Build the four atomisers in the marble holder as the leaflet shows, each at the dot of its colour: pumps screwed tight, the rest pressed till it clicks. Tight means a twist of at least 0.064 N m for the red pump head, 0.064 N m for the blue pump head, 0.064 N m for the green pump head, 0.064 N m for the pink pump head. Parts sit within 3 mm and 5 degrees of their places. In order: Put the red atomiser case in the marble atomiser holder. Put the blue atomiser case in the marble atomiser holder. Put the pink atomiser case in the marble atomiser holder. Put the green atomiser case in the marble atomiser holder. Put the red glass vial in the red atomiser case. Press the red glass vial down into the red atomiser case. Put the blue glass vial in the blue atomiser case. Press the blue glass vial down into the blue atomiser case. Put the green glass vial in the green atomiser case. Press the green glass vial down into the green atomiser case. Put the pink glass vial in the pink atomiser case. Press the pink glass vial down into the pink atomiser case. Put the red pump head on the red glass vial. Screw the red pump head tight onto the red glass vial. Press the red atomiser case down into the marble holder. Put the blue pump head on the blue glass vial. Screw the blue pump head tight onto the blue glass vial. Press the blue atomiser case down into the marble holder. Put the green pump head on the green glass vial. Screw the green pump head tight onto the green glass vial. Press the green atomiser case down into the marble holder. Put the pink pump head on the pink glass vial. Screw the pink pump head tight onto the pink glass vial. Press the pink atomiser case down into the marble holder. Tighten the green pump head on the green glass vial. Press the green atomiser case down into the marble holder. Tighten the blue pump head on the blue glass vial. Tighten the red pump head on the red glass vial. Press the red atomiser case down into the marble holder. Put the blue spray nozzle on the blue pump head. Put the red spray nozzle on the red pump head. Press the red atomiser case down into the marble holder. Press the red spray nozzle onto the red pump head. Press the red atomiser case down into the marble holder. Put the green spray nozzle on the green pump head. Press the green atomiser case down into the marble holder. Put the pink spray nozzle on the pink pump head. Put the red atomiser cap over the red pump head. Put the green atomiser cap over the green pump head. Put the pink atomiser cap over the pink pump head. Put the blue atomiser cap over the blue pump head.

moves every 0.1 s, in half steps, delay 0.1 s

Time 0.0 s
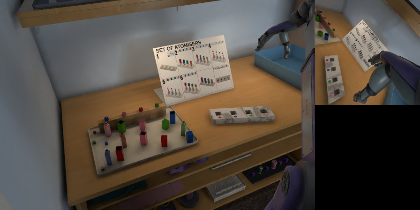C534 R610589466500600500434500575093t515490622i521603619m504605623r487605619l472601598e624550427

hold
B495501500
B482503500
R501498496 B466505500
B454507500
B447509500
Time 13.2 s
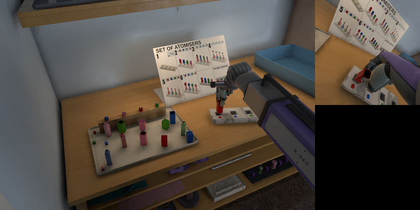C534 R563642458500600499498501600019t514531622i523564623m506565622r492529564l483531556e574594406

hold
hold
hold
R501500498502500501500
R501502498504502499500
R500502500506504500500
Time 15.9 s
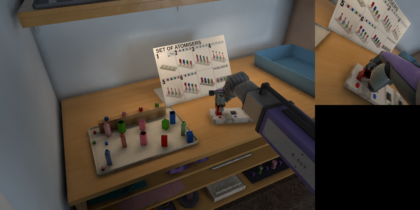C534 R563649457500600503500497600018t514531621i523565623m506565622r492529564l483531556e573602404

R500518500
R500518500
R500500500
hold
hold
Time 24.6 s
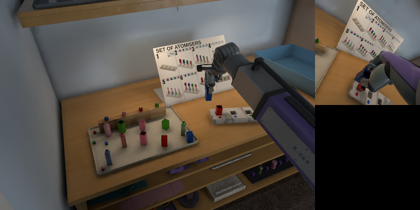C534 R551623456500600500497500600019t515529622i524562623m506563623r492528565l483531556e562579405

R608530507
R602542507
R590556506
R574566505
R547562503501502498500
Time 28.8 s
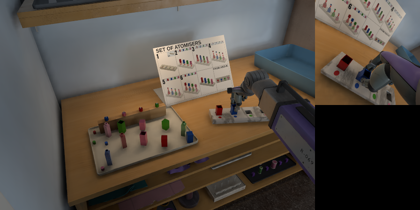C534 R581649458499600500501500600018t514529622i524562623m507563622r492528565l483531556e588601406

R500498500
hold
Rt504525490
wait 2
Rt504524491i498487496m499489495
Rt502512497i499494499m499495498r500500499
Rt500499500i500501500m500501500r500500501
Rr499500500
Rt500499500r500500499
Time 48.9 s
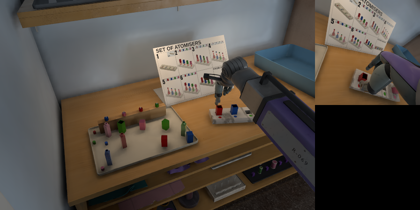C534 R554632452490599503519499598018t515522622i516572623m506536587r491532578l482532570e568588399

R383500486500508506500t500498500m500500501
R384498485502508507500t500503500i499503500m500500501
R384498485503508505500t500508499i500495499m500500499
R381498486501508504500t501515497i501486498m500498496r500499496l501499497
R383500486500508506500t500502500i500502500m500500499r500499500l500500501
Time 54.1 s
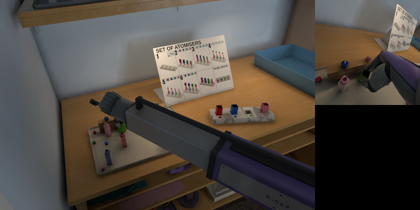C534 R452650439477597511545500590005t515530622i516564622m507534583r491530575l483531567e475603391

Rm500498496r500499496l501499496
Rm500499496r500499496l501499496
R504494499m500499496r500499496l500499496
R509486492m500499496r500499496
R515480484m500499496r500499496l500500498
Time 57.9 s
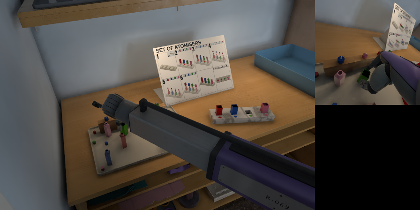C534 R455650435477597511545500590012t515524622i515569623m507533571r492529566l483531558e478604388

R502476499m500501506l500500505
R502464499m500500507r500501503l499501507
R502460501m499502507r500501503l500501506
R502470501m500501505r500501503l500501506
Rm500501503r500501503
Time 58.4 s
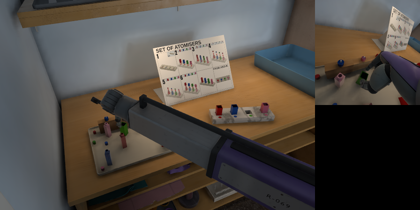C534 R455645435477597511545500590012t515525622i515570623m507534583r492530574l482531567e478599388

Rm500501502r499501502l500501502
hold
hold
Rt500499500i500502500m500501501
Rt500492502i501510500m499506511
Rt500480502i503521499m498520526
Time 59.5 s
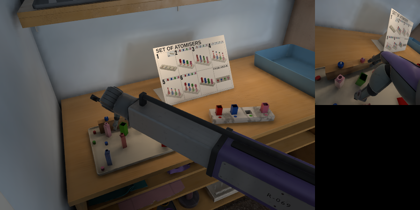C534 R455643435477597511545500590093t515492623i522603619m506597624r491532578l481532570e478598388

hold
R502496501498500493500t500503500i500497501m500496500
R500496500494500486500t500507500i500494502m500492500
R498494501488500478500t500510500i500491503m500489500
R495494503485500473500t500511500i500490503m500490500
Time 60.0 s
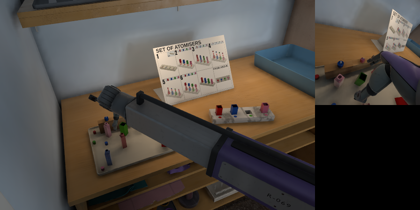C534 R455643435481598510545500589093t515493622i524601620m506601623r491532578l481532570e476597389

R497496503485500473500t500510500i500490502m500490500
R498498501490500478500t500511500i500489501m500489500
Rt500510500i500489501m500489500
Rt500508500i500489500m500489500
R504498499498500499500t500506500i500489500m500489500
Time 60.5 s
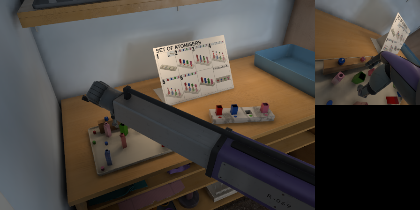C534 R454643436499600501545500590060t515509622i524584623m506584623r491532578l481532570e466595394

Rt500506500m500494500
Rt500506500i500498500m500496500
Ri500498500
Rt500500499i500497500m500496499r500499499l501500500
Rt500496500i500499500m500499500r500499500
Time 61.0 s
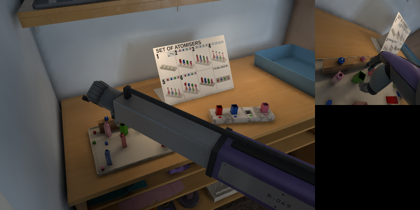C534 R455643435500600500545500589040t515519622i524574623m506574623r491532578l481532570e466595394

R502500501t499500500l501500501
R503512503502498501500t500505500m500501500
R503522503t500506499i500498499m500498499r500500499l501500500
R503528503t500504500i500500499m500501500r500500499l500501500
R504526501i500501500
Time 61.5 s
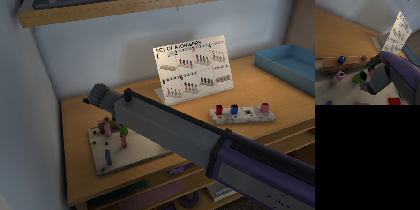C534 R455646436500600501544500590036t515521622i524572623m506572623r491531578l482532570e467597394

R504522499
R502514499l501500501
R502506499
hold
hold
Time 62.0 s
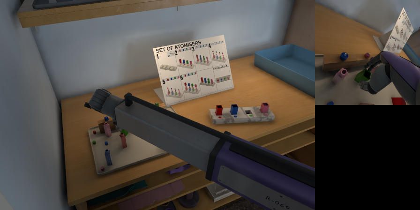C534 R455651436500600501544499590037t515522622i524574623m506573623r491531578l482532570e467602394

Rt500501500m500499500
Rt500504500i500496500m500495500
Rt500506500i500495500m500494500
Ri500495500m500494500
Rt500505500i500495500m500494500
Rt500505500i500495500m500494500
Rt500505500i500495500m500494500
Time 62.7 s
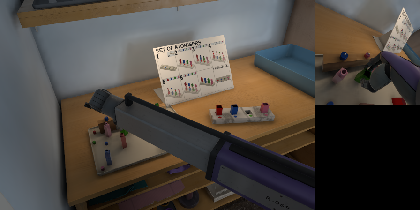C534 R455651436500600501544500590025t515527622i524568623m506567623r491531578l482532570e467602394

Rt500500499i500494499m500499499
Rt500507497i500497499m500496498
Rt501517494i499494498m500492496r500499496l501500497
Rt503526490i498491497m500488495l502499496
Rt503526490i498489497m499487495r500499496
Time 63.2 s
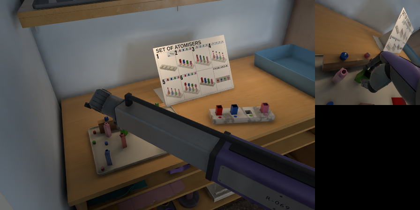C534 R455651436500600501544500590020t515529622i524564623m506564623r491531578l482532570e467602394

Ri498488497r500499496l502500496
Rr500499496l501499496
Rm500486494r500499496l501499496
Rr500499496l501499496
R502492501r500499496l501500496
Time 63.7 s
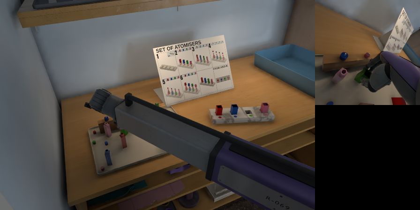C534 R455651436500600501544500590019t515530622i523564623m506563623r491529572l483530563e467602394

R502474501r500499496
R506450502500498500500r500499496l500500498
R518424501500496500500r500500496l500501498
R536410504500492500500
R562410508500492500500
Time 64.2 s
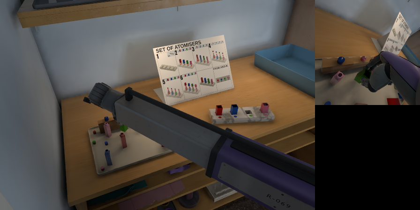C534 R456643436500600501543499590019t515530622i523564623m507563623r492528567l483530558e468595394

R586422513500490500500r500500497
R602438515500490500500
R608448515500490500500
R610456516500492500500
R614464515500492500500
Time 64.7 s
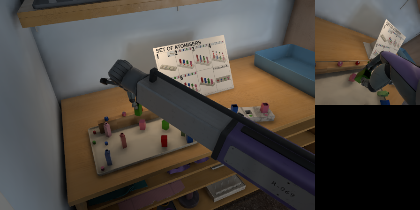C534 R475625439500600501535500594019t515530622i523564623m507563623r492528565l483531556e488580395

R616470515500490500500
R618476516500490500500
R618478516500490500500
R618482516501490498500
R616488515501490498500
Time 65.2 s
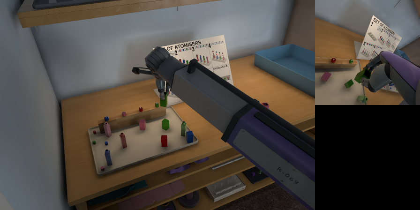C534 R500619443499600500528500596019t515530622i523564623m507563623r492528565l483531556e515575397

R618492516501490498500
R618494516500492500500
R618498516500492500500
R618502518500492500500
R618506518501490498500
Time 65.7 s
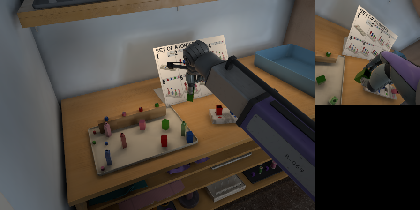C534 R531617448499600500520500598019t515530622i523564623m507563623r492528565l483531556e542574399

R618508516501490498500
R618512516500490500500
R616516515500492500500
R616520515500490500500
R614524515501490498500
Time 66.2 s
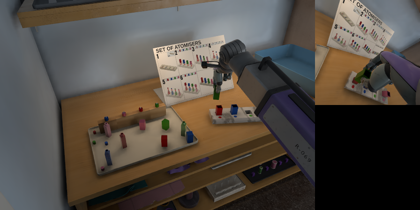C534 R559620453499600500511500599019t515530622i523564623m507563623r492528565l483531556e568577402

R614530515501490498500
R610538516501492498500
R606546515500492500500
R594558513500492500500
R583564510500492500500
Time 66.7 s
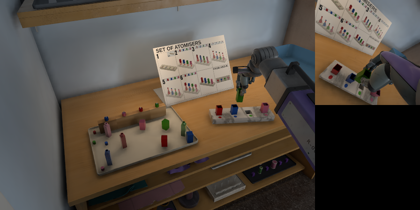C534 R586628457500600500503500600019t515530622i523564623m507563623r492528565l483531556e591584405

R555562506501492498500
R530550503
R510528501
hold
hold
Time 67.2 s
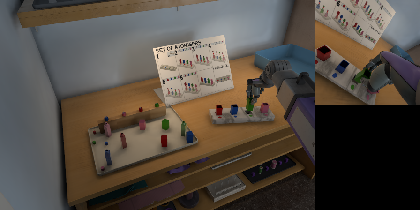C534 R598641459500600500498500600019t515530622i523564623m507563623r492528565l483531556e602595406

hold
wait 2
R499498498
R496500499
hold
hold
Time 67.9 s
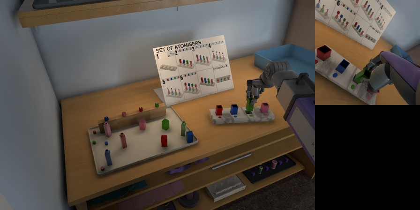C534 R598642459500600500498500600019t515530622i523564623m507563623r492528565l483531556e602595406

R501498498
hold
R501498498502498501500
R501500496504496499500
R502504494507494498500
R501508496
R501510498
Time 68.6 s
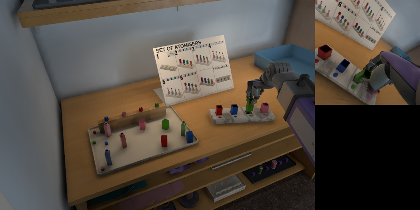C534 R598642458501600502496498600019t515530622i523564623m507563623r492528565l483531556e602596405

R500510500502500501500
R501510498
R501512498
R501512498
R500512500t503524491i499489497r500501498
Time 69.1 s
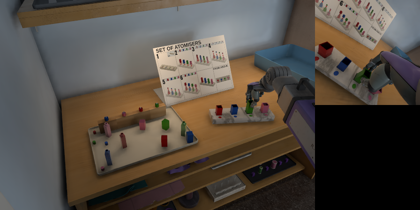C534 R598645458501600504495496600019t515530622i523564623m507563623r492528565l483531556e603598404

R498512499
R498512499
R501510498
R501508498
R501506498
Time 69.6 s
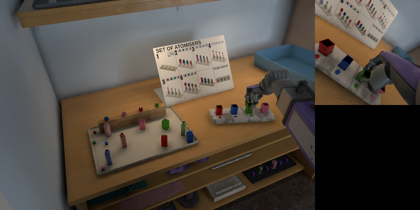C534 R598648458501600504495496600019t516530622i524564623m507563623r492529564l483531556e602601403

R500504500
R500504500
R500504500
R501506498
R501508498
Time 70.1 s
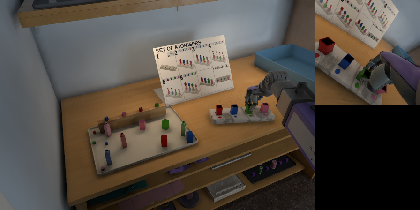C534 R598649458501600504495496600019t516530622i524564623m507563623r492529564l483531556e603602404

hold
R500510500
R500512500
R500514500
R500516500
R500518500
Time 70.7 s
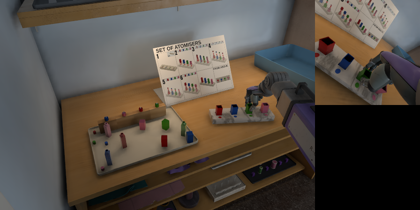C534 R598650458501600504495496600018t516530622i524564623m507563623r492529564l483531556e603602404

R500500500
hold
hold
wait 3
R499502498t502520493i498490498m499489496
Rt500508498i499496500m500496499r500500499
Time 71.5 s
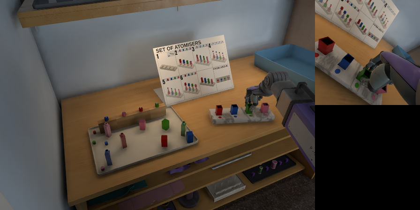C534 R598650458501600504495496600019t516530622i524564623m507563623r492529564l483531556e603602404

Rt500499500i500500499m500501500r500499500l500500499
Ri500500499r499500500l499500500
Rt500499500i500501500r500501500l500500501
Rt500499500m500500499r500501500l500500501
Rt500497500i500503500m500502500l501500500
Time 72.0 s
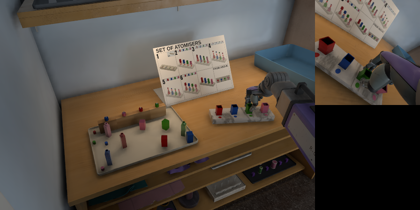C534 R598650458501600504495496600023t515528622i524566623m507566623r492529565l482531556e603602404

Rt500494499i500508499m500508499r500500503l501500503
Rt500494500m500509500l500500505
Ri500504500m500506500r500499507l500500506
R500496500m500501500r500499506l500501509
R500478500r500500506l500500505
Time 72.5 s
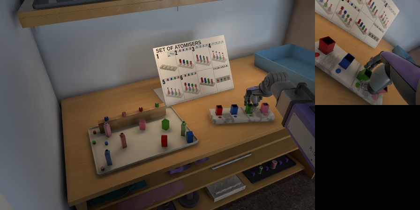C534 R598650458501600504495496600037t515522622i524574623m507574623r492529570l482531562e602603403

R499456498
R478438491500496500500r499501502l500501502
R450432485500494500500r499502504l500501505
R419442478498492499500r499501502l500501502
R400458473498490499500r500501502l500501502
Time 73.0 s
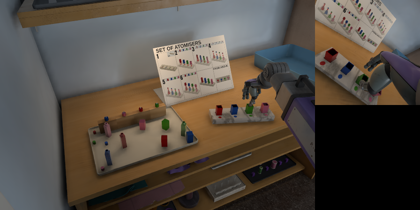C534 R594640457501600504493496600037t515522622i524573623m507573623r491530576l482532567e600594402

R388476469498490499500r500501501l500500502
R385484466499490502500l500500502
R385490466499490502500
R385494466499490502500
R384498468498490501500r500500499
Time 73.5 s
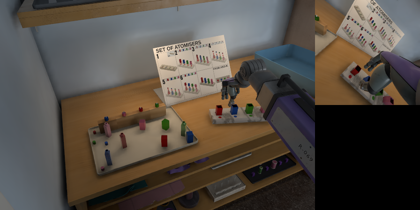C534 R565633448501600503485497599037t515522622i524573623m507573623r491531579l482532570e580589397

R386498469498490501500
R386498469498490501500
R387498467499488502500
R385500466499488502500
R387500467499490502500
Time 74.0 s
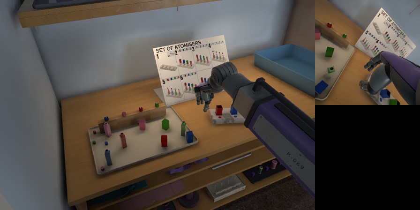C534 R537633440501600502476498597037t515522622i524573623m507573623r491531578l482532570e560588391

R388500469498490501500
R386500469498490501500
R387498467499490502500
R389498467499490502500
R389498467499490502500
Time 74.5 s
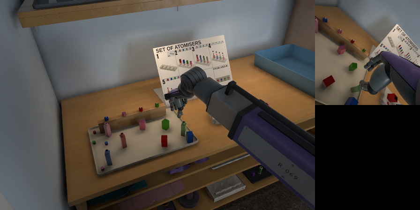C534 R509633432501600502469499595037t515522622i524573623m507573623r491531578l482532570e538588387

R386500469498490501500
R386498469499490502500
R386498469499490502500
R387500467499488502500
R387504467498490501500
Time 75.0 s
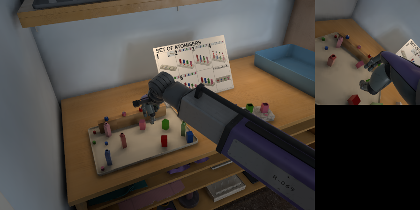C534 R482633424501600501461500592037t515522622i524573623m507573623r491531578l482532570e516588383

R393512468498490501500
R400520471499490502500
R423526477499492502500
R448528485499494502500
R477518493
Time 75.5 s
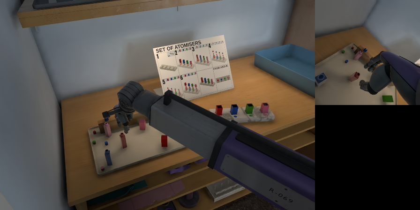C534 R458638417501600500454501589037t515522622i524573623m507573623r491531578l482532570e495590379

hold
hold
hold
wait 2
R504496501
R506496502
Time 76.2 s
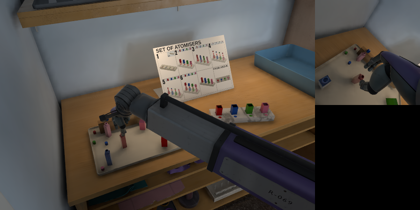C534 R456640416500600500453500588037t515522622i524573623m507573623r491531578l482532570e492593379

hold
hold
hold
R502510499t500503500i500497500m500497500
R502524499t500506499i499494499m499497499r500500499
R502532499502498501500t500501500i500497500m500499500
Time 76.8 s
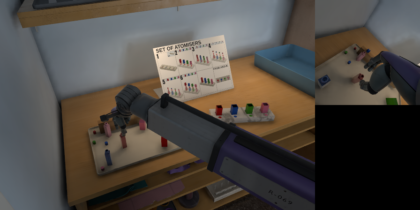C534 R456641417500600500453501588034t515523622i524572623m507572623r491531578l482532570e493593379

R502526501t500502500i500498500m500499500
R502522499t500500501i500501500
R502516501
R502508501
hold
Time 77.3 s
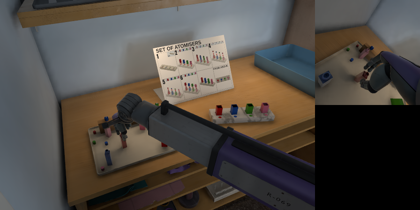C534 R456647416500600500452500588030t515525622i524569623m507570623r491531578l482532570e493599378

hold
Rt500500499
hold
Rt500505499i500497500m500497500
Ri500496500m500496500
Rt500504500i500495500m500496500
Rt500503500i500495500m500496500
Rt500503500i500495499m500496500
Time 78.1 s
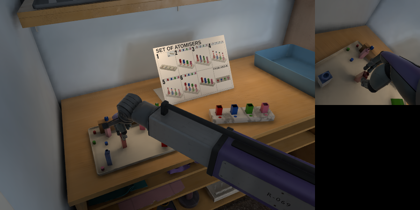C534 R456647417500600500452500588023t515529621i524567623m507567623r491531578l482532570e493599379

Ri500495499m500496500
Rt500503500i500496499m500496500
Rt500499500i500503500m500495500
Rt500502499i500502500m500499499
Rt501509497i499499499m500498498r500499498l501500499
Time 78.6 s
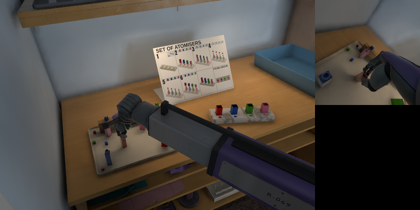C534 R456647417500600500452500588016t515531622i524561622m507562623r491531578l482532570e493599379

Rt501516495i499494499m499495497r500499496l501499496
Rt501516495i499493499m499493497l502499496
Rt501514495m499492497r500499496l502499496
Ri499492498m500491497r500499496l502500496
Rr500499496l501499496
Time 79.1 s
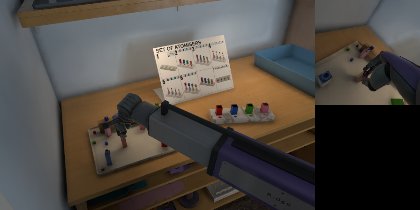C534 R456647417500600500452500588013t516534621i524563623m506562622r492530575l483531566e493599379

Rt500513495r500499496l501499496
Rr500499496l500499496
R502494499
R504476499500502500500t501514495m499492497r500499496
R508454502r500499496l500501499
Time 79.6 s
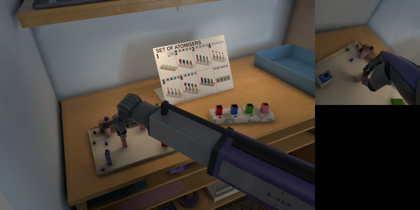C534 R456647417500600500452500588013t515533621i524562622m507562623r492529569l484530559e493599379

R530430511500506500500
R556420521500510500500
R581424528499514502500r500500497l501501499
R596436535500514500500
R606454537498514499500
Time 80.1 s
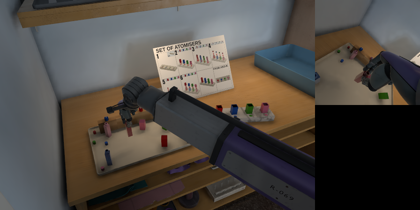C534 R463634419500600500457500590013t515533621i524562622m506562623r492528566l483531558e500587380

R611462541500514500500
R615470542500514500500
R615476542501512498500
R615484542501512498500
R615488542500514500500
